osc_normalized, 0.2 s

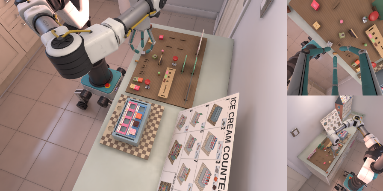R 419 -50 938, 0 -1 -100, 39 -92 1, 36, tips 0 -24 199, 21 12 200, -21 12 199. Base. Camera 695 -618 1615, -22 43 -88, 92 39 -4

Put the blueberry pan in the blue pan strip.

[-0.048, 0.116, -0.129, -0.005, 0.000, 0.023, 0.59, 0.000, 0.000, 0.000, 0.000, 0.000, 0.000, 0.000, 0.000, 0.000, 0.000, 0.000, 0.000]
